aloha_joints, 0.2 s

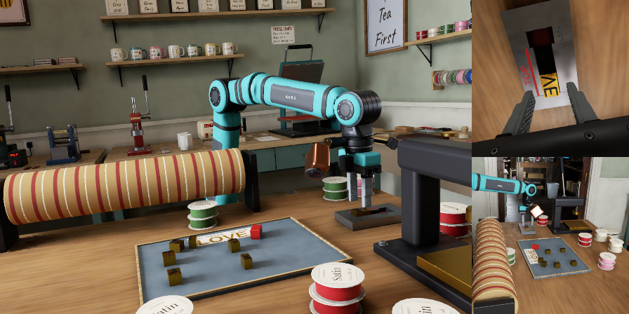R joints -37 10 90 0 80 109, 621 418 60, 0 0 -100, 95 30 0, 47. Base. Camera 1525 173 346, -98 -6 -17, -4 100 -8
[-0.641, 0.175, 1.570, -0.002, 1.396, 1.904, 0.43, 0.000, 0.000, 0.000]

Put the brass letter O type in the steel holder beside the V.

[-0.564, 0.142, 1.566, 0.006, 1.430, 1.697, 0.43, 0.000, 0.000, 0.000]
